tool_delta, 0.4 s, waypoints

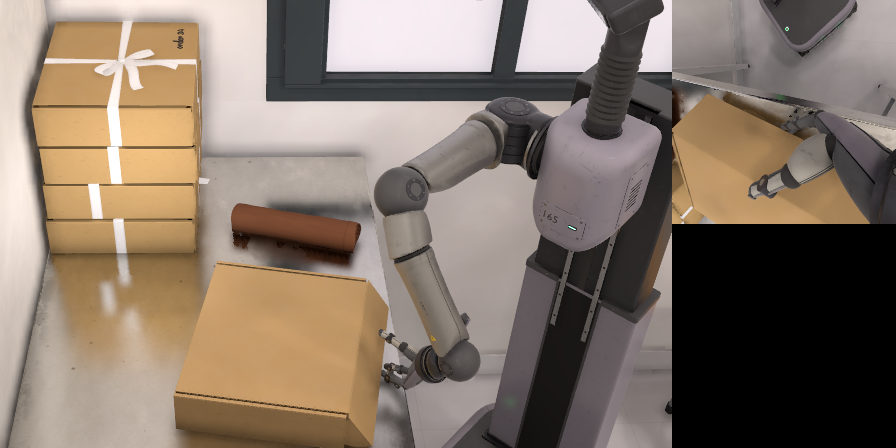R 159 1345 1277, -75 13 65, 15 99 -2, 81, tips 13 -9 103, 20 84 106, 6 89 105, -9 34 55. Camera 1409, 3 63 77, 100 -5 0

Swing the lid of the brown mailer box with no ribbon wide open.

R510455485511500507500t500500500i500503499m500498501r500500500
